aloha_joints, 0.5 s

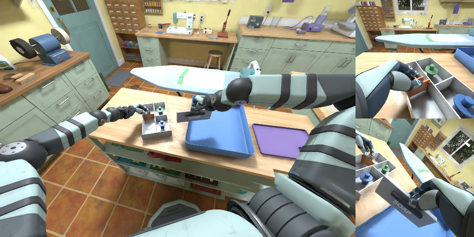R joints 143 48 49 127 54 15 -9, 499 -196 999, 14 17 -98, 99 -10 12, 7, tips 12 34 104, 18 54 107, 3 54 106, -8 34 55. L joints 93 30 66 73 11 -11 -23, 649 39 891, -9 -74 -66, -99 10 2, 0, tips 13 -35 104, 18 -48 105, 3 -48 104, -8 -34 56. Torso joints 677. Base. Head -14 49. Camera 131 -19 1407, 63 -16 -76, -24 -97 0
[1.631, 0.530, 1.146, 1.274, 0.189, -0.194, -0.404, 0.00, 0.013, -0.035, 0.104, 0.018, -0.048, 0.105, 0.003, -0.048, 0.104, -0.008, -0.034, 0.056, 2.493, 0.846, 0.857, 2.216, 0.936, 0.256, -0.153, 0.09, 0.012, 0.034, 0.104, 0.018, 0.054, 0.107, 0.003, 0.054, 0.106, -0.008, 0.034, 0.055, 0.677, 0.000, 0.000, 0.000, -0.244, 0.856]

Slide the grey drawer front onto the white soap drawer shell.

[1.617, 0.524, 1.142, 1.263, 0.177, -0.194, -0.409, 0.00, 0.012, -0.040, 0.102, 0.018, -0.042, 0.103, 0.003, -0.045, 0.102, -0.008, -0.034, 0.056, 2.493, 0.846, 0.857, 2.215, 0.936, 0.255, -0.153, 0.00, 0.012, 0.047, 0.100, 0.018, 0.047, 0.104, 0.003, 0.048, 0.105, -0.008, 0.034, 0.056, 0.677, 0.000, 0.000, 0.000, -0.242, 0.855]
